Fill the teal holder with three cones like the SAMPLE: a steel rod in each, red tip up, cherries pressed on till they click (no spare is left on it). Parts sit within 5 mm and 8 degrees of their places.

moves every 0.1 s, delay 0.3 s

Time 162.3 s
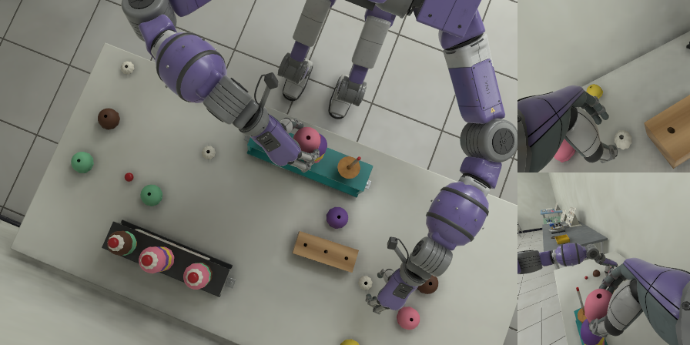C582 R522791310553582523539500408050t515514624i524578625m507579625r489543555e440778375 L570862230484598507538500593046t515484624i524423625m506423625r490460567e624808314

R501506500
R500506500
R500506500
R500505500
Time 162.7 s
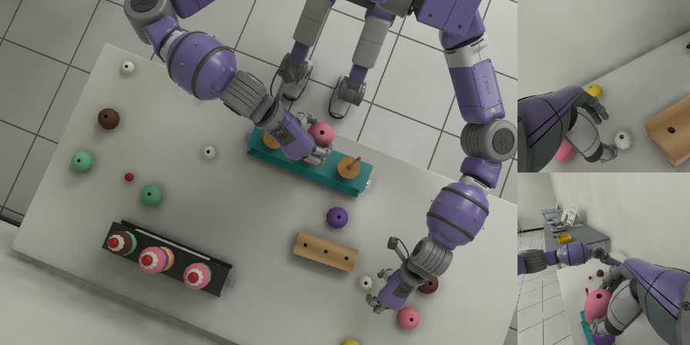C582 R528792313553582523539500408050t515514624i524578625m507579625r489543555e441778373 L570862230484598507538500593046t515484624i524423625m506423625r490460567e624808314

R500503500
hold
Rt502512499m499494499
hold
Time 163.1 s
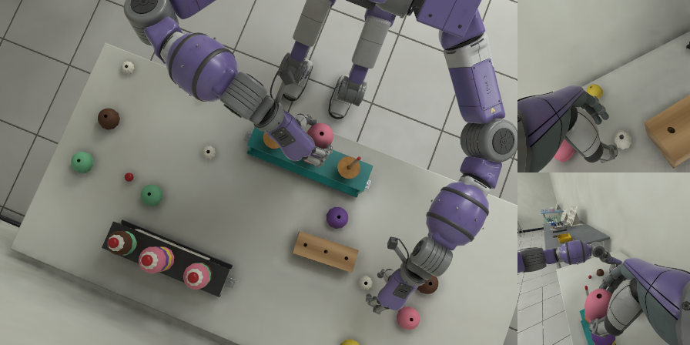C582 R528795313553582523539500408050t515514624i524578625m507579625r489543555e441779374 L570862230484598507538500593046t515484624i524423625m506423625r490460567e624808314

R500501500
R500509499
R501519499
R500528499e498511503
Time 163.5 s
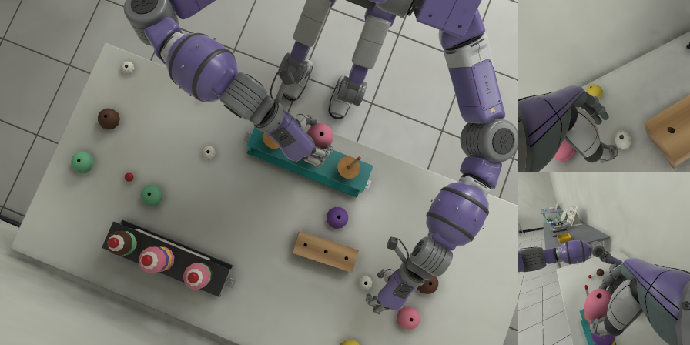C582 R528795313553582523539500408050t515514624i523578625m506579625r489543555e441780374 L570862230484598507538500593046t515484624i524423625m506423625r490460567e624808314

R500531499e497512505
R500527500
R500519500t500509499i500495499m500496499
R500510500t500503500i500498500m500499500
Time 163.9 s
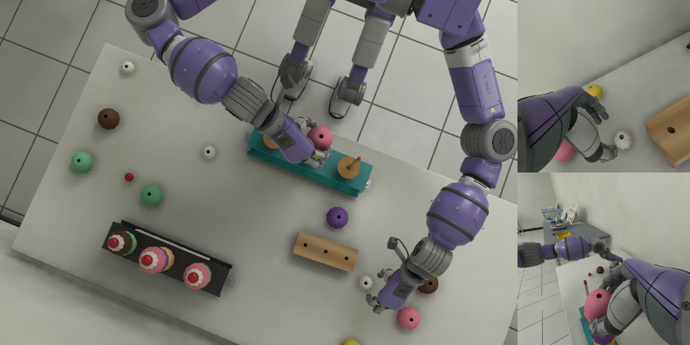C582 R528802313553582523539500408050t516514624i523578625m506579625r489543555e440783374 L570862230484598507538500593046t515484624i524423625m506423625r490460567e624808314

Rt500499500i500501500m500501500
Rt500499500i500502500m500501500
Rt500498500i500502500m500502500
Rt500498500i500503500m500503500
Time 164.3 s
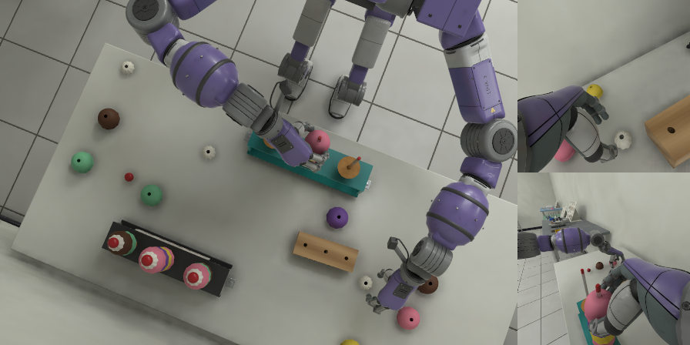C582 R528811312553582523539500408050t515513624i524578625m506579625r489543555e440787375 L570862230484598507538500593046t515484624i524423625m506423625r490460567e624808314

R500500500t500496500i500505500m500505500r500499502
Rt500497500r500499505
Rr501498508
Rr501498506
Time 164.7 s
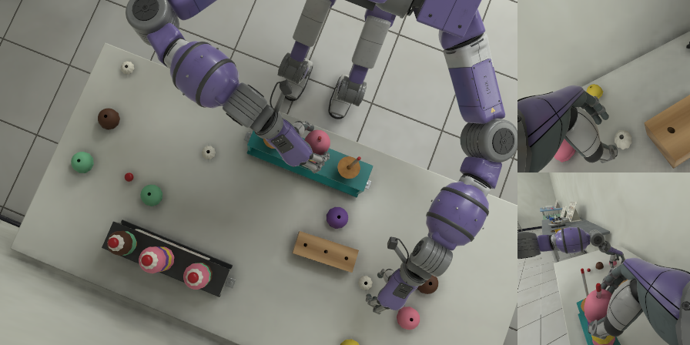C582 R528811313553582523539500408056t515510624i524581625m506582625r489543555e440787375 L570862230484598507538500593046t515484624i524423625m506423625r490460567e624808314

Rr500499505
Rr500500503
hold
hold
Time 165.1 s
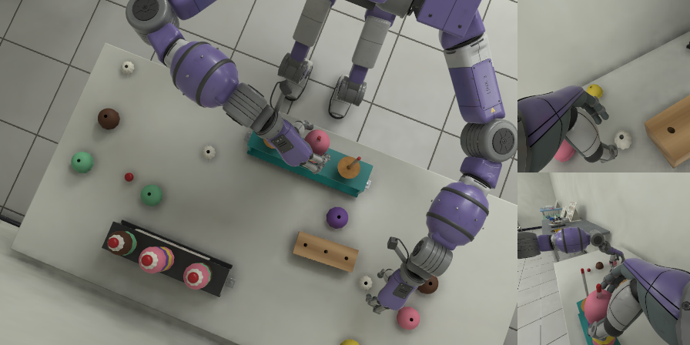C582 R528811313553582523539500408062t515508624i524585625m506585625r490540563e440787375 L570862230484598507538500593046t515484624i524423625m506423625r490460567e624808314

R488494495
R474489489
R464489487500502500500
R459494488499505501500t500503500i500497500m500497500
R456505492499509503500t500508500i500492500m500492500
